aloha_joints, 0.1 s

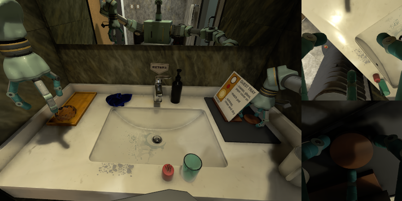R joints 99 58 -117 43 -102 96 21, 516 -621 23, 0 0 -100, -38 93 0, 77, tips 0 -47 147, 41 23 146, -40 23 146. L joints 127 40 -110 90 -101 117 -13, 498 248 253, 0 0 -100, 94 -33 0, 88, tips 0 52 147, 45 -26 147, -45 -26 147. Torso joints 252. Base. Head -10 36. Camera 111 -16 503, 79 -14 -59, -17 -98 0
[2.223, 0.696, -1.919, 1.563, -1.770, 2.048, -0.222, 0.62, 0.000, 0.052, 0.147, 0.045, -0.026, 0.147, -0.045, -0.026, 0.147, 1.727, 1.009, -2.037, 0.754, -1.778, 1.684, 0.374, 0.54, 0.000, -0.047, 0.147, 0.041, 0.023, 0.146, -0.040, 0.023, 0.146, 0.252, 0.000, 0.000, 0.000, -0.174, 0.628]

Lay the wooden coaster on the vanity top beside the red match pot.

[2.222, 0.694, -1.920, 1.560, -1.770, 2.048, -0.223, 0.62, 0.000, 0.052, 0.147, 0.045, -0.026, 0.147, -0.046, -0.026, 0.147, 1.717, 1.005, -2.035, 0.747, -1.775, 1.677, 0.373, 0.55, 0.000, -0.046, 0.146, 0.040, 0.023, 0.146, -0.040, 0.023, 0.146, 0.252, 0.000, 0.000, 0.000, -0.173, 0.628]
